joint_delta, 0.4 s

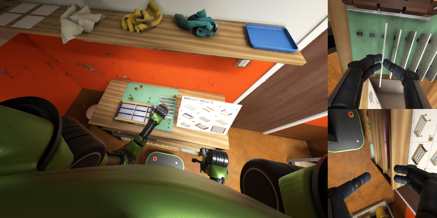R joints 1 -49 140 0 -109 -1, 186 -223 971, 38 0 -93, 93 -1 38, 45, tips 0 -32 130, 12 31 130, -12 30 130. L joints -24 -6 101 -18 -59 -151, 464 83 902, 0 0 -100, 100 1 0, 0, tips 0 8 144, 12 -7 146, -12 -7 146. Torso joints 768. Base. Camera 94 11 1754, 45 8 -89, 18 -98 0

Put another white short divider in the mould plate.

Rt500500499i500500500m500500500 L629485566456405586500t500491496i500507497m500507497 B500500500
